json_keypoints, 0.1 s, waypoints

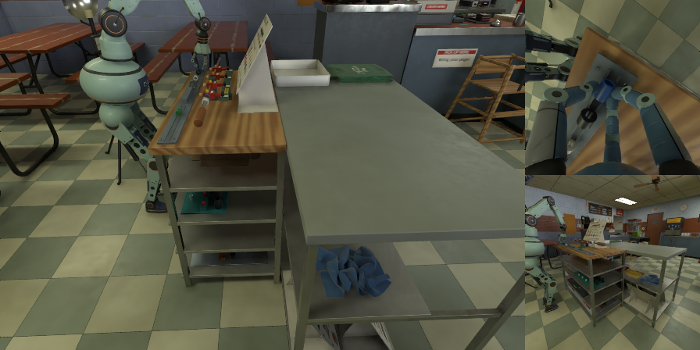R 356 224 848, -12 0 -99, 99 1 -12, 12, tips 0 -30 146, 6 3 146, -5 3 146. Base. Camera 662 -1657 1332, 3 83 -56, 100 -3 0
{"arm": {"points": [370.5, 223.6, 967.2, 339.5, 223.5, 850.1, 371.5, 223.8, 846.1], "thumb": [0.0, -29.7, 146.1], "index": [6.4, 2.9, 145.9], "middle": [-5.0, 2.8, 146.1]}, "base": [0.0, 0.0, 0.000]}

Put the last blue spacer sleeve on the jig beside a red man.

{"arm": {"points": [369.5, 223.1, 967.3, 341.2, 223.7, 849.8, 369.9, 223.7, 846.4], "thumb": [0.0, -19.3, 142.4], "index": [-6.9, -3.5, 137.5], "middle": [8.2, -4.9, 136.9]}, "base": [0.0, 0.4, 0.000]}
